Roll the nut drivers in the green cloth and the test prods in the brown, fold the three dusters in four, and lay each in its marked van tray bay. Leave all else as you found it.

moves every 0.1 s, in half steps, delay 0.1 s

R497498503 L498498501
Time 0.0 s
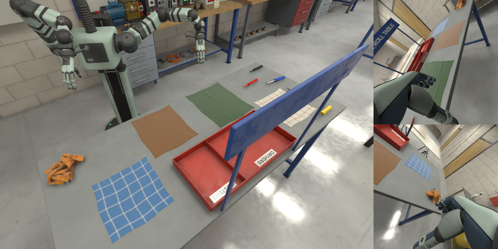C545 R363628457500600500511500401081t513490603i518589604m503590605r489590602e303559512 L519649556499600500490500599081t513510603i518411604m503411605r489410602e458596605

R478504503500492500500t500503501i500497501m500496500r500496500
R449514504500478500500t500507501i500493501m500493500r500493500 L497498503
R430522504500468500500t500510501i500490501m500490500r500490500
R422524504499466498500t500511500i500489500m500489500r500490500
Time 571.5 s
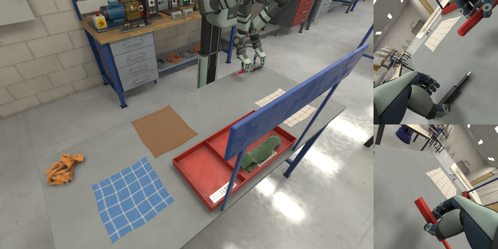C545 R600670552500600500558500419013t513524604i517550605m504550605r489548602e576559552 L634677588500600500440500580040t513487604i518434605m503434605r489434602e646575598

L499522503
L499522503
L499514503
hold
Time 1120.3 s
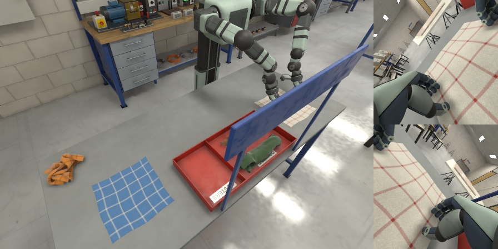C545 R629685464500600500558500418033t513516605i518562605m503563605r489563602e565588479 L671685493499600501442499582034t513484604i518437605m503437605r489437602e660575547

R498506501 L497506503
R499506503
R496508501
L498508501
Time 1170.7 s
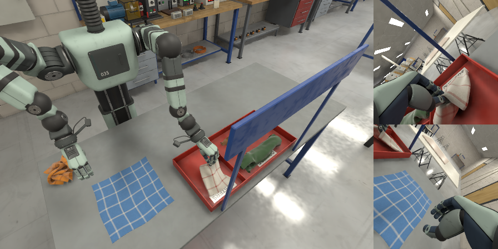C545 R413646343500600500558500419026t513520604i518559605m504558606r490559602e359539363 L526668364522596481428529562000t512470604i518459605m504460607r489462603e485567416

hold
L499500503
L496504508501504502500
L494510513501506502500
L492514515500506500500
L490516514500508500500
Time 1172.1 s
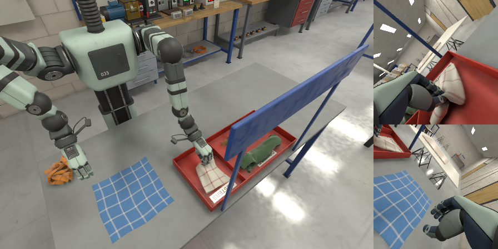C545 R413646343500600500558500419026t513520604i518559605m504558606r490559602e359539363 L521677370517596480438526574000t512470604i518459605m504460607r489462603e486571415

L489518512501508502500
L491516511500508500500
hold
hold
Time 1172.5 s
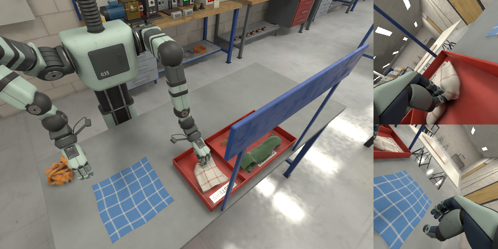C545 R413646343500600500558500419026t513520604i518559605m504558606r490559602e359539363 L519681372515597479442526577000t512470604i518459605m504460607r489462603e486573415

L501500502
hold
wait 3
L499498503
L500494500
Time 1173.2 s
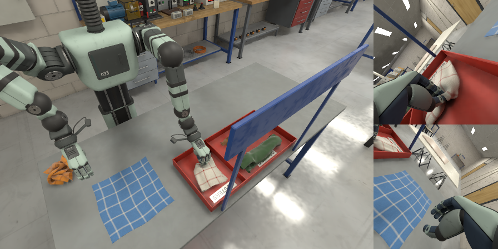C545 R413646343500600500558500419026t513520604i518559605m504558606r490559602e359539363 L519681372515597479442526577000t512470604i518459605m504460607r489462603e487574415

L503486497503500501500
L506478494
L508476491503500501500
L508476491
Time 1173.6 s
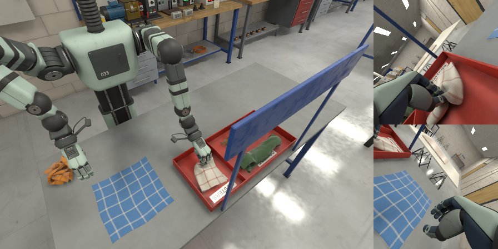C545 R413646343500600500558500419026t513520604i518559605m504558606r490559602e359539363 L520677370515597481441524577000t512470604i518459605m504460607r489462603e486570416

L508476491501500502500
L508476491503500501500
L510476491
L506476492503500501500
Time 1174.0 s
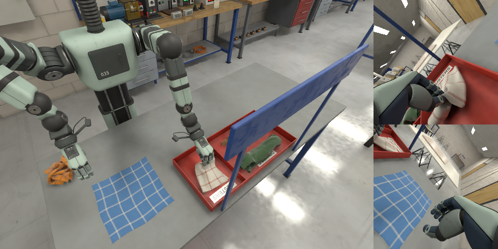C545 R413646343500600500558500419026t513520604i518559605m504558606r490559602e359539363 L522673368514597482441523578000t512470604i518459605m504460607r489462603e486567416

L503474497
L502472499503498503500
L500474500
L502474499503498501500
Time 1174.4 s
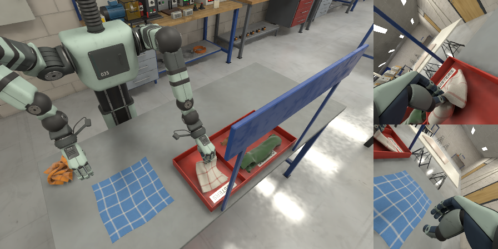C545 R413646343500600500558500419026t513520604i518559605m504558606r490559602e359539363 L522667367512598484440520578000t512470604i518459605m504460607r489462603e485562417

L502472499503498501500
L502472499503498503500
L500474500503498503500
L499474503503496503500
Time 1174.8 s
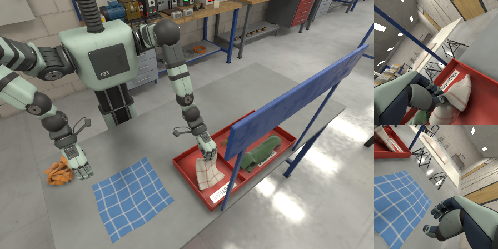C545 R413646343500600500558500419026t513520604i518559605m504558606r490559602e359539363 L523662366511598486439518577000t512470604i518459605m504460607r489462603e484557419

L497474505503496503500
L494476508503496503500
L493476511506496504500
L494476513506496504500
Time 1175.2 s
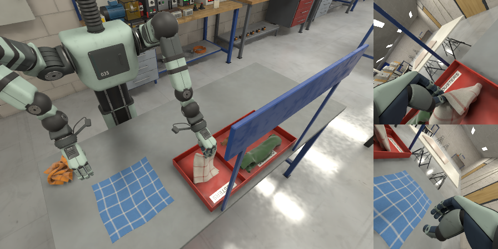C545 R413646343500600500558500419026t513520604i518559605m504558606r490559602e359539363 L521657367509599489436514576000t512470604i518459605m504460607r489462603e483552421

L495476510506496504500
L495474510506496504500
L493476511506494504500e487482506
L492480513506494504500e487484506
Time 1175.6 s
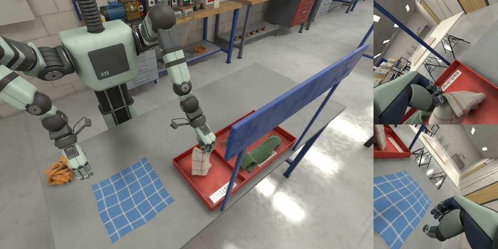C545 R413646343500600500558500419026t513520604i518559605m504558606r490559602e359539363 L520652369506600494433508574000t512470604i518459605m504460607r489462603e481547423

L488486521506496506500e492484507
L485490526509498508500
L485492526509498510500
L483494526509498510500
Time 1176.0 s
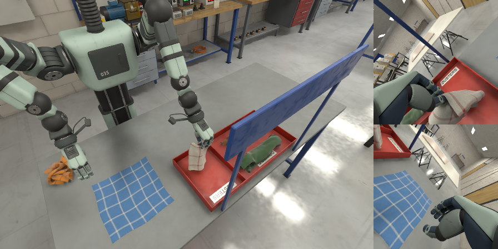C545 R413646343500600500558500419026t513520604i518559605m504558606r490559602e359539363 L517649374500600501431499572000t512470604i518459605m504460607r489462603e478542425

L483494526509496508500
L486494521506496506500
hold
L499498504501500502500
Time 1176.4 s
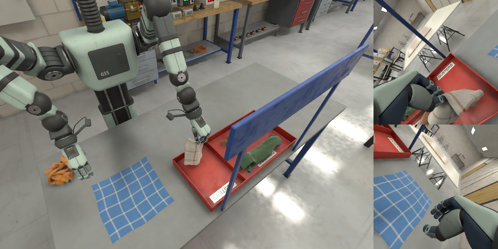C545 R413646343500600500558500419026t513520604i518559605m504558606r490559602e359539363 L514648378495600505429493570000t512470604i518459605m504460607r489462603e478540427

hold
hold
hold
hold
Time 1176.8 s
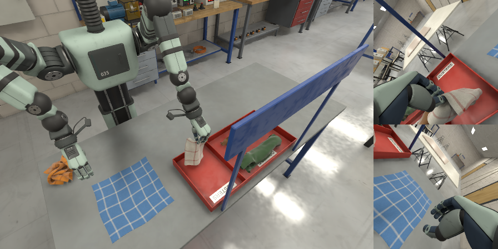C545 R413646343500600500558500419026t513520604i518559605m504558606r490559602e359539363 L514648378495600505429493570000t512470604i518459605m504460607r489462603e478540427

hold
hold
hold
hold
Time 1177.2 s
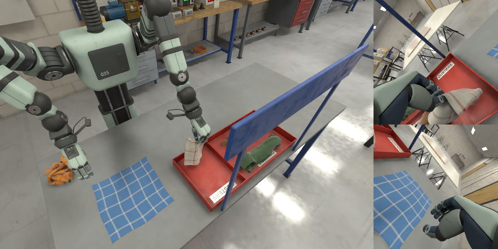C545 R413646343500600500558500419026t513520604i518559605m504558606r490559602e359539363 L514648378495600505429493570000t512470604i518459605m504460607r489462603e478540427

hold
hold
hold
hold
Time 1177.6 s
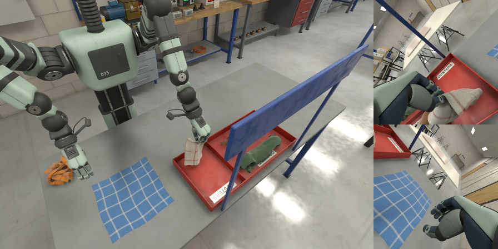C545 R413646343500600500558500419026t513520604i518559605m504558606r490559602e359539363 L514648378495600505429493570000t512470604i518459605m504460607r489462603e478540427

hold
hold
hold
hold
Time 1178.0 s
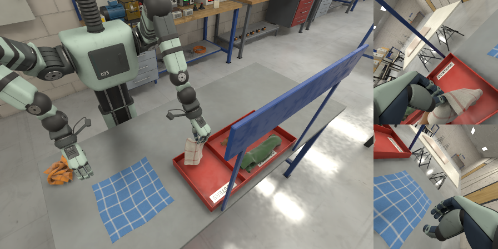C545 R413646343500600500558500419026t513520604i518559605m504558606r490559602e359539363 L514648378495600505429493570000t512470604i518459605m504460607r489462603e478540427

hold
hold
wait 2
L497502509501494502500
L492506515503488503500
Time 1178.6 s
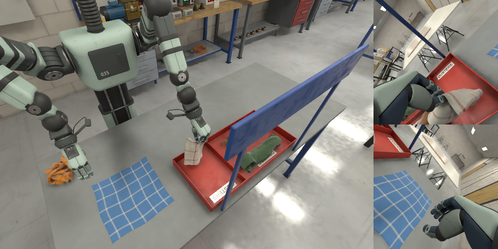C545 R413646343500600500558500419026t513520604i518559605m504558606r490559602e359539363 L514648378495600505429493570000t512470604i518459605m504460607r489462603e478540427

L490506516503486503500
L491506518503484503500
L493506517503484503500
L494506515503486501500e506504500
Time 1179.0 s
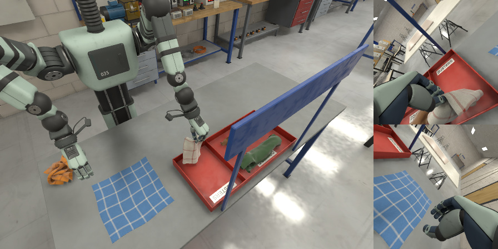C545 R413646343500600500558500419026t513520604i518559605m504558606r490559602e359539363 L512649381492599507423489562000t512470604i518459605m504460607r489462603e477540426

L495508510503490501500e517508501
L497512505501494504500e518512498
L501514504501494504500e513514494
L503514501e508514493
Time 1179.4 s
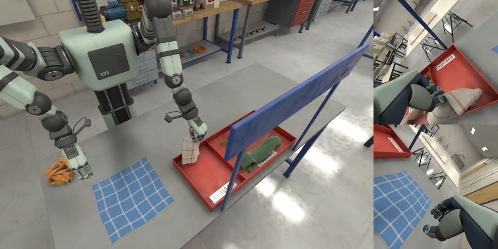C545 R413646343500600500558500419026t513520604i518559605m504558606r490559602e359539363 L511652382489599507418487556000t512470604i518459605m504460607r489462603e479541426

L503512497501498502500
L506512494501500504500
L508510491503500503500
L508512491503500503500
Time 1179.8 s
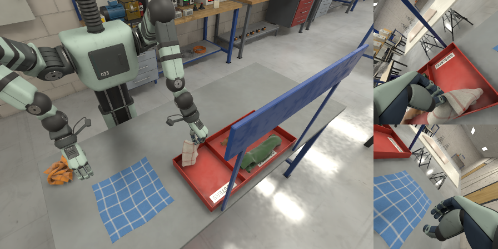C545 R413646343500600500558500419026t513520604i518559605m504558606r490559602e359539363 L512655381487599508417485554000t512470604i518459605m504460607r489462603e481544425

L508510491
L508510491501502502500
L508508491501502502500
L508508491501502502500
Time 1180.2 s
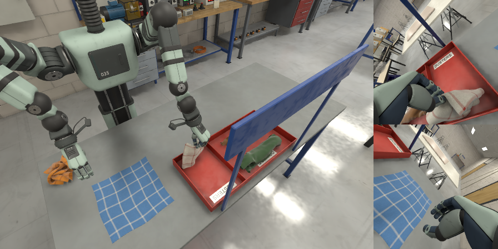C545 R413646343500600500558500419026t513520604i518559605m504558606r490559602e359539363 L513657379485598510418482554000t512470604i518459605m504460607r489462603e482547424

L508508491501502502500
L508508493501502502500
L510508492501502502500
L510508491501502502500
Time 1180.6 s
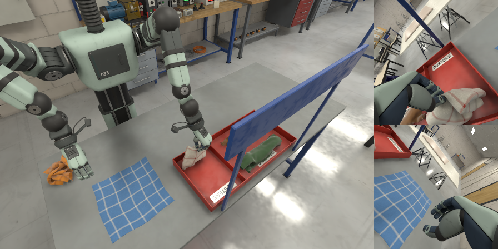C545 R413646343500600500558500419026t513520604i518559605m504558606r490559602e359539363 L515659376484598511419481555000t512470604i518459605m504460607r489462603e484550423

L508510491501504502500
L508512491501504502500
L509512489501504502500
L509512489501504502500
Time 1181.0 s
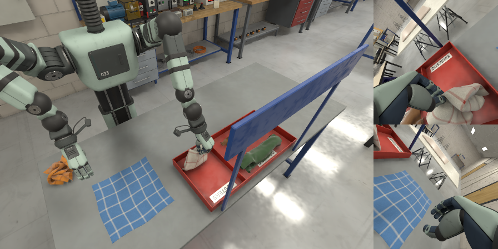C545 R413646343500600500558500419026t513520604i518559605m504558606r490559602e359539363 L517662373483598513421479557000t512470604i518459605m504460607r489462603e486554421

L510510491501504502500
L510510491
L510512491501502502500
L508512491501504502500
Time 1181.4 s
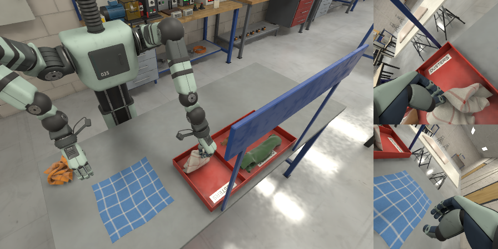C545 R413646343500600500558500419026t513520604i518559605m504558606r490559602e359539363 L519664371482597514423477559000t512470604i518459605m504460607r489462603e488557421

L510512491
L510510491500504500500
L504506494
hold
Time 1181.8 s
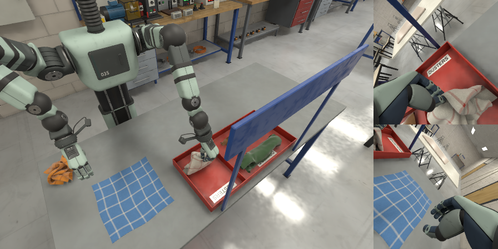C545 R413646343500600500558500419026t513520604i518559605m504558606r490559602e359539363 L521667368482597515424476561000t512470604i518459605m504460607r489462603e489561420

L499498503500500500500
hold
hold
hold
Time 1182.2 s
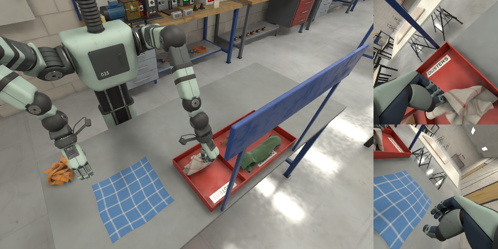C545 R413646343500600500558500419026t513520604i518559605m504558606r490559602e359539363 L521667368482597515425476561000t512470604i518459605m504460607r489462603e489562419

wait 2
L504502499
L508504493501498502500
L512504492
L513502489501498502500
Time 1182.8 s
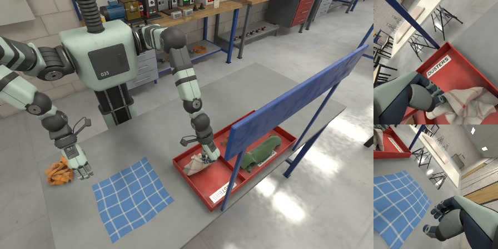C545 R413646343500600500558500419026t513520604i518559605m504558606r490559602e359539363 L522668367481597515424475561000t512470604i518459605m504460607r489462603e489563419

L512504492
L512504492500498500500
L510504492500496500500
L510504491
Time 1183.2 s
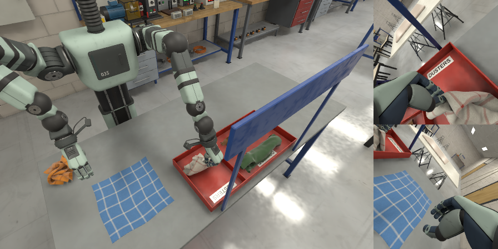C545 R413646343500600500558500419026t513520604i518559605m504558606r490559602e359539363 L525669364480597515423474559000t512470604i518459605m504460607r489462603e491568418

L510502491500498500500
L511504490
L511504490501498502500
L510506492
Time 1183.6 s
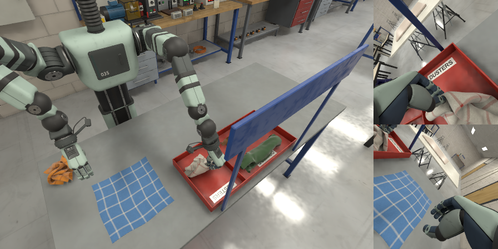C545 R413646343500600500558500419026t513520604i518559605m504558606r490559602e359539363 L527670361479597516423474558000t512470604i518459605m504460607r489462603e491571418

L510506492500498500500
L510506492
L510506491
L510506491500498500500
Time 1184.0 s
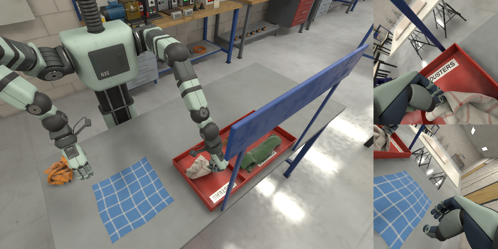C545 R413646343500600500558500419026t513520604i518559605m504558606r490559602e359539363 L530672359479596516422473557000t512470604i518459605m504460607r489462603e492577417

L510506491
L512506492499498498500
L512506492
L510506492498498501500
